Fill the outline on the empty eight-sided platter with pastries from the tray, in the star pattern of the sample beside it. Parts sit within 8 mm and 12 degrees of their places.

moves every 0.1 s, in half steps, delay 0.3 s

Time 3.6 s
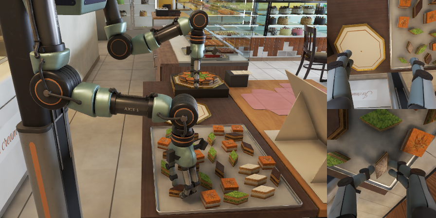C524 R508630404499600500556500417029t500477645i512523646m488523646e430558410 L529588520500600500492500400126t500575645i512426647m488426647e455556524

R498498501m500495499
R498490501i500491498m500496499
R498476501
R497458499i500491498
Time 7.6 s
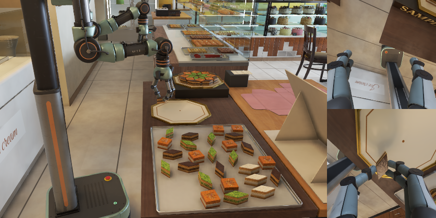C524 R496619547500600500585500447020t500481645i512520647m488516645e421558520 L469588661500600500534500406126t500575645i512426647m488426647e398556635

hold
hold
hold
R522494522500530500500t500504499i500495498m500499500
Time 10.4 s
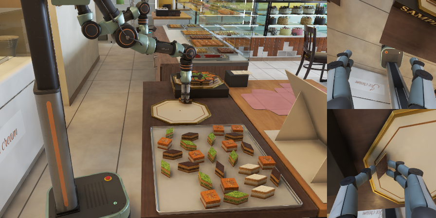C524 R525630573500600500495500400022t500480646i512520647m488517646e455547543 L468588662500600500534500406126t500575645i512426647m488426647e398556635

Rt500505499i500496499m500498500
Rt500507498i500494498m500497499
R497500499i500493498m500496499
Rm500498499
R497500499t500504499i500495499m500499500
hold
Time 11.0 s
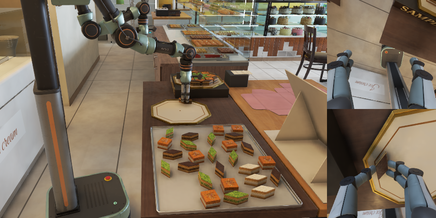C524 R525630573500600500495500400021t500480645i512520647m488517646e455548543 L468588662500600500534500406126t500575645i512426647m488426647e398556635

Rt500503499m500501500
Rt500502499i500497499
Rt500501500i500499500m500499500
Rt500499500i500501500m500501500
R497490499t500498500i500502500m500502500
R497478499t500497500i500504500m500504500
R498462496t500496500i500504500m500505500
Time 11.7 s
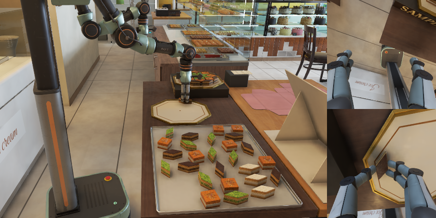C524 R524630573500600500495500400021t500480645i512521647m488517646e455548543 L468588662500600500534500406126t500575645i512426647m488426647e398556635

R496456488500502500500t500488500i500511500m500513501
R491466455500514500500t500488500i500510500m500513501
R484482419498528501500m500511501
R479490387498536501500m500506500
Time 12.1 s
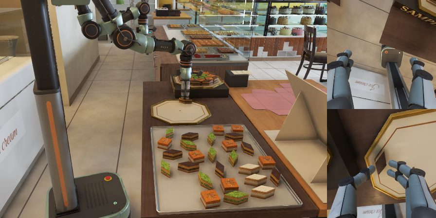C524 R524625573500600500494501400029t500476645i512525647m488521646e453549543 L468588662500600500534500406126t500575645i512426647m488426647e398556635

R479492377500538500500
R478492370500538500500
R477492369500538500500
R476494371500538500500
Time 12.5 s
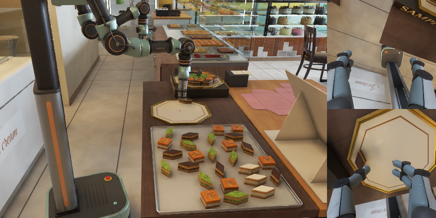C524 R521621555500600500474500403051t500465646i512534647m488533647e447553532 L468588662500600500534500406126t500575645i512426647m488426647e398556635

R477496373501538502500
R477496373501536502500
R476496371500536500500
R476498371500538500500
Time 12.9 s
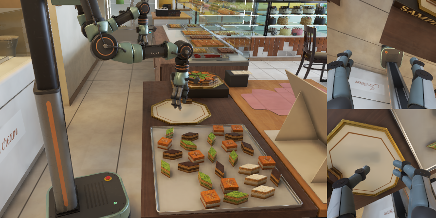C524 R516619527500600500448500415051t500465645i512534647m488534647e440554507 L468588662500600500534500406126t500575645i512426647m488426647e398556635

R477498373500538500500
R476498371500536500500
R477498373500532500500
R479500372500528500500
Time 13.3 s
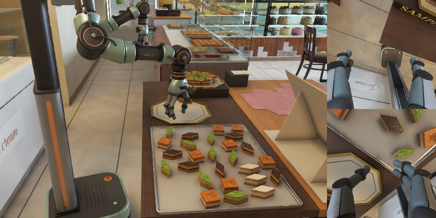C524 R511618500500600500426500432051t500465645i512534647m488534647e436545481 L468588662500600500534500406126t500575645i512426647m488426647e398556635

R478500370500524500500
R476500371500528500500
R477502373500534500500
R476502371500542500500
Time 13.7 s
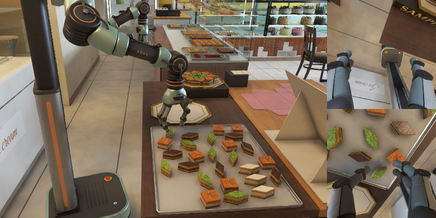C524 R506618476500600500414500449051t500465645i512534647m488534647e435528462 L468588661500600500534500406126t500575645i512426647m488426647e398556635

R477502373498546501500
R479504392498546501500
R484506410499544498500
R488506450499526498500
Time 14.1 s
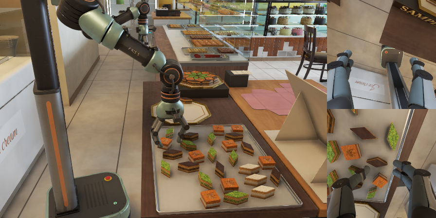C524 R501618445500600500403500476051t500465645i512534647m488534647e436515454 L468588661500600500534500406126t500575645i512426647m488426647e398556635

R494502483
hold
R498498501498500501500
hold
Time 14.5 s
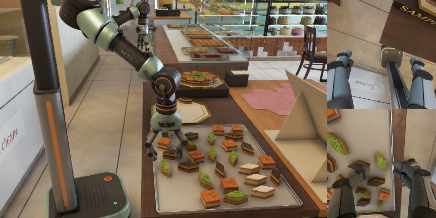C524 R498620429500600501400500501051t500465645i512534647m488534647e437515454 L468588661500600500534500406126t500575645i512426647m488426647e398556635

hold
hold
hold
R499500503
hold
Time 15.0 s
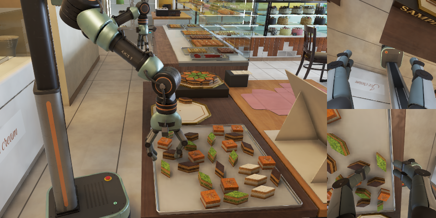C524 R498619429500600500400500501051t500465645i512534647m488534647e438515454 L468588661500600500534500406126t500575645i512426647m488426647e398556635

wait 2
R500526500t500508500i500491500m500492500
R500552500t500512500i500488500m500488500
R501552502t500512500i500488500m500488500
R499536503t500502500i500498500m500499500
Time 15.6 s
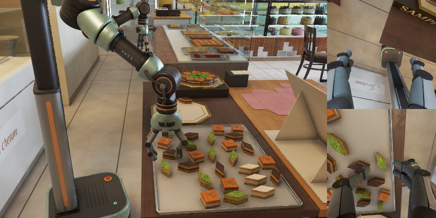C524 R498619430500600500400500501051t500465645i512534647m488534647e438515454 L468588661500600500534500406126t500575645i512426647m488426647e398556635

R498522501t500505499i500495499m500496499
R498512501t500501500i500499500m500499500
Rt500505499i500495499m500496499
R498500501t500507498i500494499m500494499
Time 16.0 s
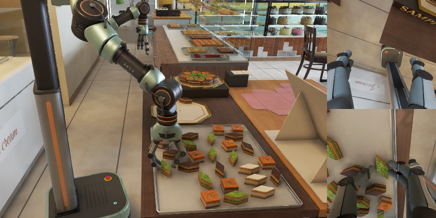C524 R498629429500600500400500501029t500476646i512523647m488523647e441525462 L468588661500600500534500406126t500575645i512426647m488426647e398556635

Rt500500501i500499500m500500501
Rt500502500i500499500m500498500
R498490501t500505498i500497499m500495498
R498476501t500508497i500495499m500493498
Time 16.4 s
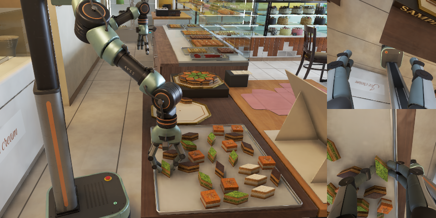C524 R498631430500600500400500501024t500479645i512519646m488521646e442527463 L468588661500600500534500406126t500575645i512426647m488426647e398556635

R498456501
R499448512500494500500i500497499m500492498
R503458546500464500500
R506478584502430499500t500505499
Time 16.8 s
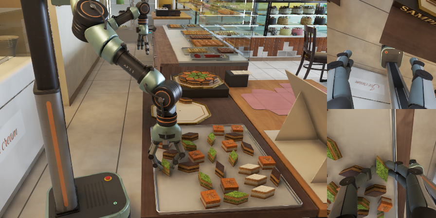C524 R498628429500600500400500501020t500481644i512516645m488521646e441525461 L468588661500600500534500406126t500575645i512426647m488426647e398556635

R509490612502414499500m500493498
R511492624501412502500t500504499i500499500
R511494629501412502500m500494499
R512494631502410499500t500503499i500501500m500495499
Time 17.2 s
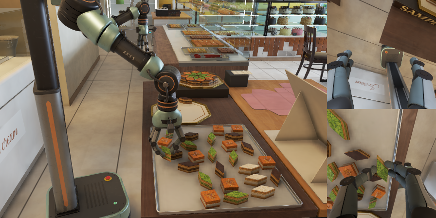C524 R499620439500600500403500475019t500482644i512515645m488521646e436515454 L468588661500600500534500406126t500575645i512426647m488426647e398556635

R510496631502410499500m500496499
R511496629500414500500t500502500
R512496631500412500500t500501500m500496499
R511498629500412500500
